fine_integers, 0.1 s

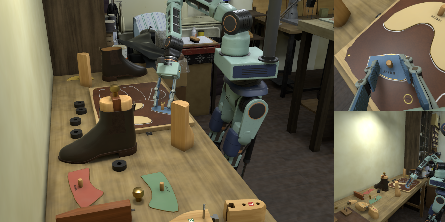R 400 173 54, 27 57 -77, 91 -42 0, 48. Base. Camera 581 1542 658, -13 -90 -42, -99 14 0
40014,17289,5428,-22426,-14349,-8002,4781,0,0,0

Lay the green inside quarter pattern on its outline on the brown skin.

40014,17289,8028,-22426,-14348,-8001,4780,0,0,0
